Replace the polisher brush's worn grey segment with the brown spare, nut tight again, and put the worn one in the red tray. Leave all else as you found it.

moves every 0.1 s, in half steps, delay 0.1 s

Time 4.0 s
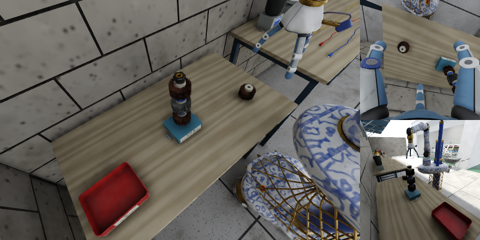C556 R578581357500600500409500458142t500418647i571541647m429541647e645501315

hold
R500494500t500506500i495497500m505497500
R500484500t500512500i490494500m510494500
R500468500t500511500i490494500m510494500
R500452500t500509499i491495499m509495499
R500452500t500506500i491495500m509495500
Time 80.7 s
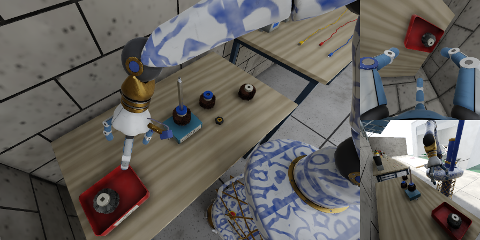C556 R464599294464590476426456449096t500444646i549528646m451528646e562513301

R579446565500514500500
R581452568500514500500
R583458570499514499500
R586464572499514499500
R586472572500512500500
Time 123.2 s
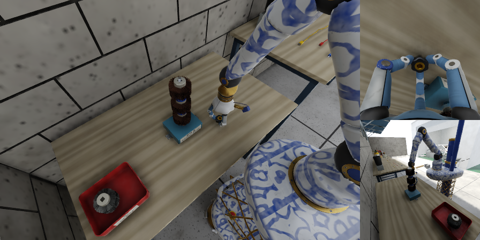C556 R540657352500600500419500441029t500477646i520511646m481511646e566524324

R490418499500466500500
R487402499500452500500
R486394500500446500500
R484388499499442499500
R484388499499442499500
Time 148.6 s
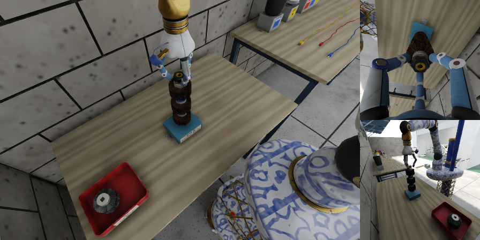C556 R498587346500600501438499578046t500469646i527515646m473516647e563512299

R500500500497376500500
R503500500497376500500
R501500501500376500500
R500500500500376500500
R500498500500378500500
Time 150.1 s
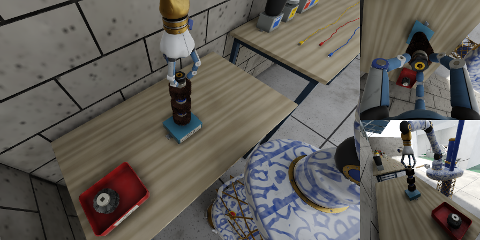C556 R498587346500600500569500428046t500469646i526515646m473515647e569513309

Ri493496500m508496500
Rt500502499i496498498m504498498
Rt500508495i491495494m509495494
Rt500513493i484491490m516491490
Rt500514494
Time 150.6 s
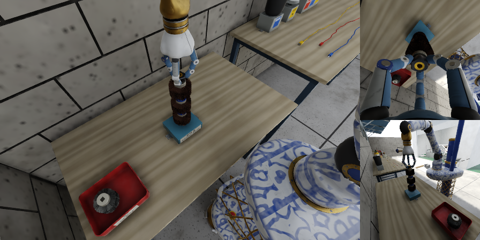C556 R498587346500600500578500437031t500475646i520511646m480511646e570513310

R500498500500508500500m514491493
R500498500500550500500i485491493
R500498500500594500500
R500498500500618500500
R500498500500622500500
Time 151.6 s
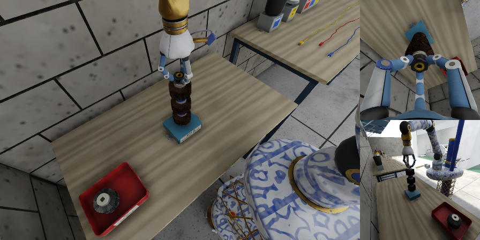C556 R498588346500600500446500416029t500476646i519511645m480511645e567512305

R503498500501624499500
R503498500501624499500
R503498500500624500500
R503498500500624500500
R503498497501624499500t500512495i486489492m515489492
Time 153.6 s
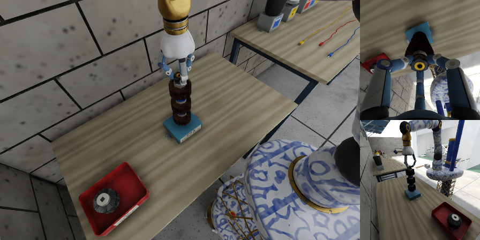C556 R498588346500600500594500466029t500476646i520510645m481511645e556513290

R500496500500530500500
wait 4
Rt500510496i488492494m510491494
Rt500508497i491494496m507493496
hold
Ri491494495
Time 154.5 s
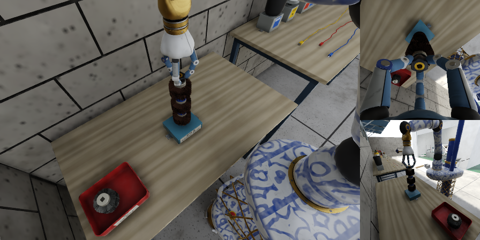C556 R498588346500600500578500437030t500476646i520511645m480511646e555513289

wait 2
Rt500504498i495497498m504496498
Rt500499500i500500501m501500500
Ri501500500m499500500
Rt500499500i501501500m499501500
Rt500498500i502501500m498501500
Rt500497500i502501500m497501500
Rt500496500i503502500m497502500
Ri504502500m496502500
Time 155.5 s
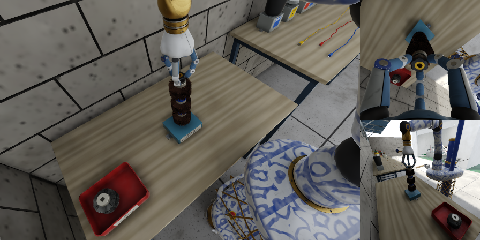C556 R498588346500600500578500437037t500472646i523513646m477513646e555513289

Rm497502500
Rt500499500i503502500m497502500
R501498499500474500500
R501500499500426500500
R501500501500390500500
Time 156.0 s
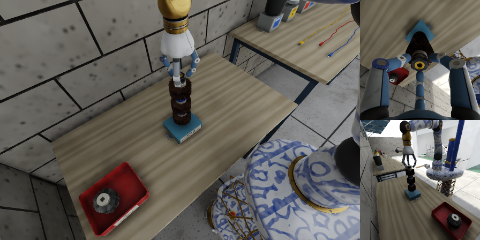C556 R498587346500600500585500448045t500469646i527515646m473515646e555513290

R500500500500376500500
R500498500500376500500
R500498500500376500500
R500500500499376499500
R500500500499376499500
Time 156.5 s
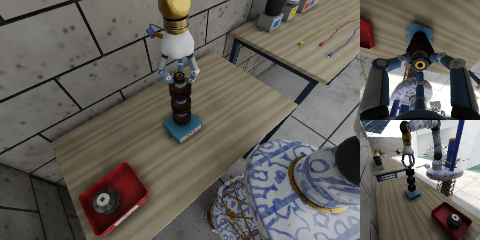C556 R498588346500600500578499562046t500469646i527516646m473515646e559512294

R500500500497376500500
R501500501499376501500
R501500501499376501500
R500498500500376500500
R500498500499376499500
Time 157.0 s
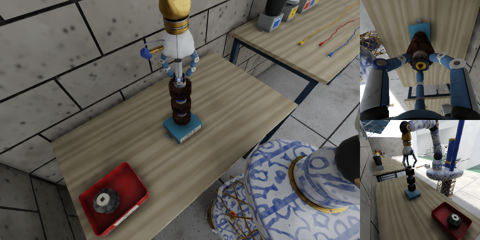C556 R498588346500600500488500599046t500469646i527516646m473515646e561512297

R500500500499378499500
R501500501499404501500t500505500i496498500m504498500
R501500499499452501500t500510500i491495500m509495500
R501500499500486500500t500511500i490494500m510494500
R500500500t500502500i498499500m502499500
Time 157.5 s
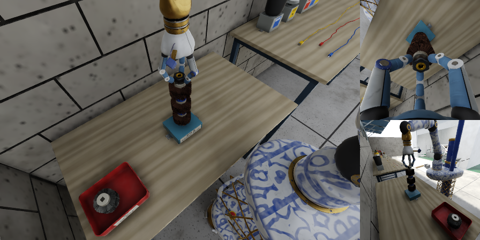C556 R498588346500600500422500563035t500476646i522513647m478513646e564512300

Rt500505497i492495496m509495496
Rt500515491i479488487m521488487
Rt500525486i468482478m532482478
Ri468482477m532482477
Ri468482478m531482478
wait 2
R500498500500546500500
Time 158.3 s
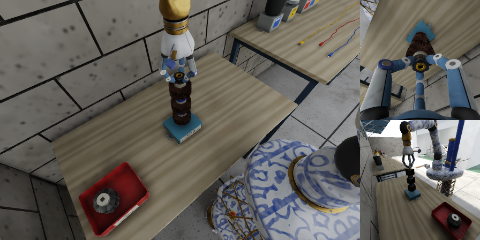C556 R498588346500600500422500563028t500480645i520511645m480511645e563512300

R500498500500594500500
R501496499500614500500
R503496500500616500500
R503498500501616499500
R503498500501612499500
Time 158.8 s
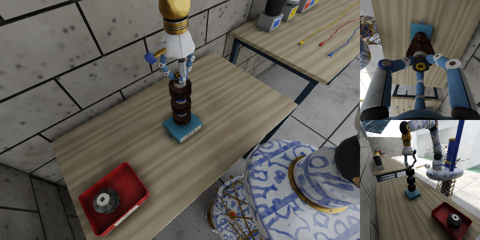C556 R498588346500600499485500599028t500480645i521510645m481512645e562512298

R503496500503596500500i467485478m529481479
R503496500501576501500
R501496501500556500500
R501496501500542500500i465487478
R501496501501536499500m527479480
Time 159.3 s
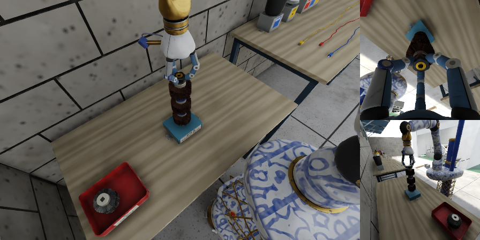C556 R498588346500600500559500581028t500479645i522508645m483513645e560512295

R503496500501534499500
R503496503500534500500i464489478
R503496503500534500500m526478480
R503496503501526499500
R503496503501518499500i463490478
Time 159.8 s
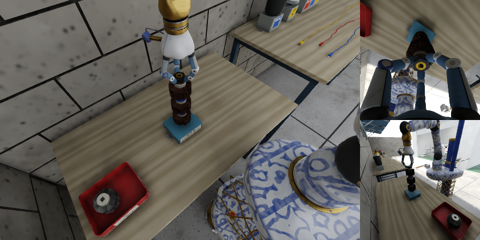C556 R498588346500600500580500559028t500479645i523508646m483513645e559512294

R504496501500514500500i463491477m525477479
R503496503500514500500
R503496503500512500500t501524487i462492477m524476479
R504496501500512500500
R504496501500514500500
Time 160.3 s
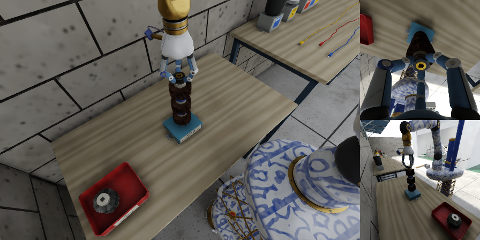C556 R498588346500600500587500549028t500479645i523508646m483513645e559512294

R504496501501514499500
R504496501501514499500t501524487i461493477m524475479
R504496501500514500500
R504498501500514500500
R504496501500514500500t501524487i461494477m523474479
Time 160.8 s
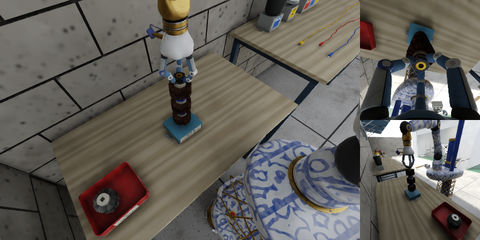C556 R498588346500600500592500540028t500479645i522508646m483513645e559512294

R504496501500514500500e493500493
R503498500500500500500e500500500
R501498499
hold
hold
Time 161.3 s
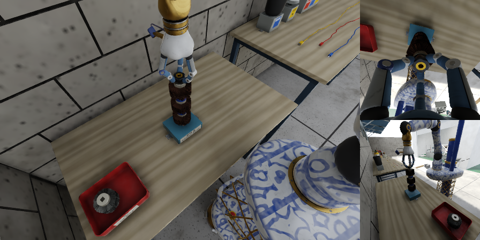C556 R498588346499600500593501537028t500479645i522510646m482512645e559512293

Rt501523487i461493476m524473479
Rt501522488i462492477m524475480
Rt501511495i480494491m513489492
Rt500499500i500500501m501500500
Ri501501500m499500500
Rt500499500m498500500
Rt500499499i500502499m498500499
Rt500497500i501502500m497501500
Rt500491501i505506500m492504501
Rt500491501i506507500m492504501
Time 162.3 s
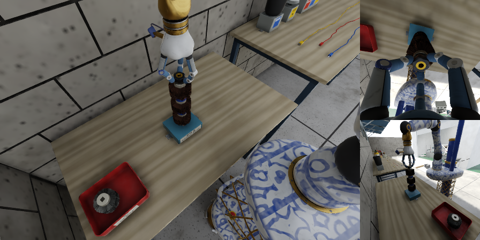C556 R498588346499600500593500536035t500476645i525511646m479513645e559512293

Rt500493501i504505500
Rm496501500
hold
Rt500498500m498500500
R500492500t500493500i505503500m494503500
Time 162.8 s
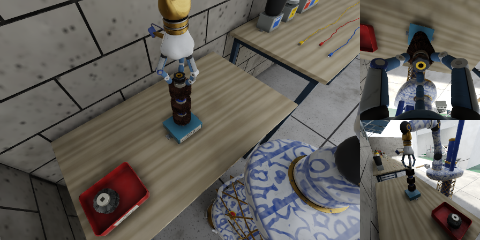C556 R498588346500600500593500536051t500467646i530517646m471517646e559512293

R500480500t500488500i510506500m490506500
R504456499t500484500i514508500m486508500
R510432493t500486500i512507500m488507500
R528424480i508505500
R550432463
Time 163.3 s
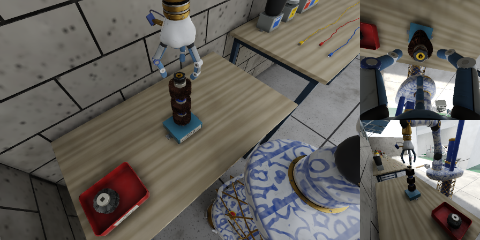C556 R499577345499600500593501536084t500449646i543525646m457525646e561511293

R566442452t500499500m498501500
R567450451
R556460457
R538472470
R520486486
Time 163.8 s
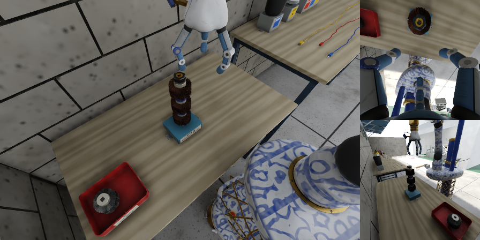C556 R514564334499600501593501536089t500447646i546526646m455526646e578503284

R508496494
hold
hold
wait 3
R499502501
hold
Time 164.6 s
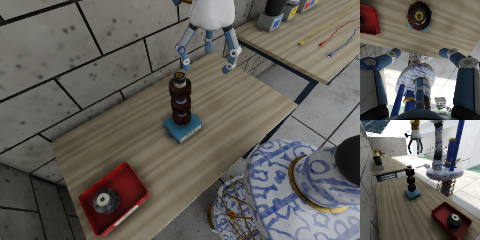C556 R516563332500600500593500536089t500447646i546526646m455526646e581503283

R500502500
hold
hold
hold
hold
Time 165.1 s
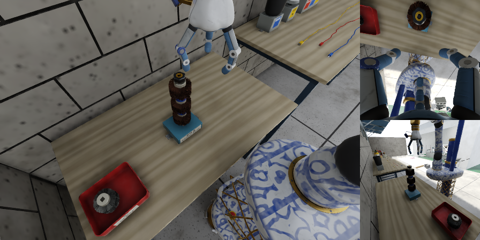C556 R516564332500600500593500536089t500447646i546526646m455526646e581503283

hold
hold
hold
hold
hold
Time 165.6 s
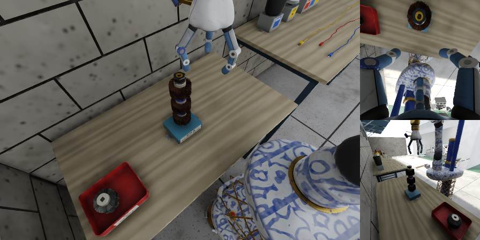C556 R516564332500600500593500536089t500447646i546526646m455526646e581503283

done
